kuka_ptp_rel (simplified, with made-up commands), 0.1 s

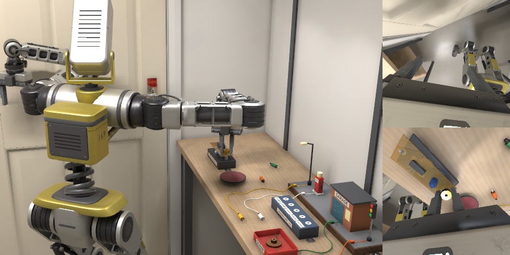R joints 91 76 -97 110 -92 84 31, 391 -365 74, 0 0 -100, 4 -100 0, 24. L joints 100 -15 58 138 -123 -104 -131, 169 384 245, 0 0 -100, 0 -100 0, 110. Torso joints 358. Base. Camera -1456 -842 846, 89 30 -34, 32 -95 1

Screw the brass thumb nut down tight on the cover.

R: PTP_REL {A1 -0.56, A2 -0.02, A3 0.63, A4 -0.03, A5 -0.13, A6 0.16, A7 11.99}
R: GRIP(0.0)
